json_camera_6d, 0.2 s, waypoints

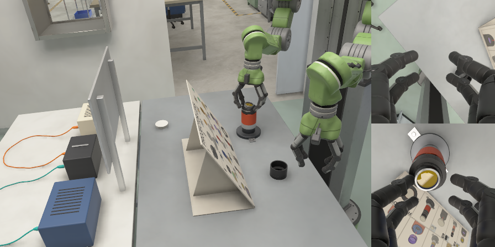R 245 -72 1281, 2 90 44, 85 22 -48, 49, tips 19 -32 146, 18 32 147, -18 32 147, -18 -31 147. L 342 99 876, 9 84 53, -88 -19 44, 42, tips 18 29 147, 18 -29 147, -18 -29 146, -18 29 147. Base. Camera 1625, -8 -85 -53
{"right": {"position": [0.245, -0.072, 1.281], "rotation": [0.523, -0.383, 0.761, 0.852, 0.218, -0.476], "gripper": 0.049, "thumb": [0.019, -0.032, 0.146], "index": [0.018, 0.032, 0.147], "middle": [-0.018, 0.032, 0.147], "ring": [-0.018, -0.031, 0.147]}, "left": {"position": [0.342, 0.099, 0.876], "rotation": [-0.474, 0.505, -0.721, -0.876, -0.189, 0.444], "gripper": 0.042, "thumb": [0.018, 0.029, 0.147], "index": [0.018, -0.029, 0.147], "middle": [-0.018, -0.029, 0.146], "ring": [-0.018, 0.029, 0.147]}, "base": [0.000, 0.000, 0.000]}

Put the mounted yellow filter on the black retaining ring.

{"right": {"position": [0.239, -0.073, 1.284], "rotation": [0.527, -0.381, 0.760, 0.850, 0.217, -0.480], "gripper": 0.048, "thumb": [0.019, -0.032, 0.146], "index": [0.018, 0.032, 0.147], "middle": [-0.018, 0.031, 0.146], "ring": [-0.018, -0.031, 0.146]}, "left": {"position": [0.341, 0.099, 0.876], "rotation": [-0.474, 0.515, -0.714, -0.876, -0.188, 0.445], "gripper": 0.042, "thumb": [0.018, 0.029, 0.147], "index": [0.018, -0.029, 0.147], "middle": [-0.018, -0.029, 0.146], "ring": [-0.018, 0.028, 0.146]}, "base": [0.000, 0.000, 0.000]}
